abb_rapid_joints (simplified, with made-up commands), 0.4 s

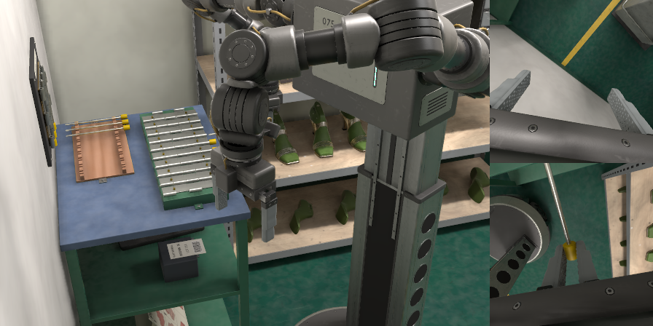R joints -6 82 -126 115 47 -25 -83, -94 -508 43, 0 0 -100, -44 -90 0, 15. L joints 121 14 -123 79 -72 34 151, 600 186 414, 0 0 -100, 0 100 0, 110. Torso joints 883. Base. Camera 1184 882 1105, -54 -64 -54, -75 66 -2
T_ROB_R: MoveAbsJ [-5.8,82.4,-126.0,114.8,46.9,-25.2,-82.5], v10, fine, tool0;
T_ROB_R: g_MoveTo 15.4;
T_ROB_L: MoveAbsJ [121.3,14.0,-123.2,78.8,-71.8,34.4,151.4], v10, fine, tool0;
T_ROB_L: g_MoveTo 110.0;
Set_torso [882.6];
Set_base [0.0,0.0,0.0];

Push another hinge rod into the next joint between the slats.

T_ROB_R: MoveAbsJ [-4.1,83.9,-125.0,115.1,43.7,-24.8,-81.3], v30, fine, tool0;
T_ROB_R: g_MoveTo 7.4;
Set_base [0.0,-0.1,0.0];
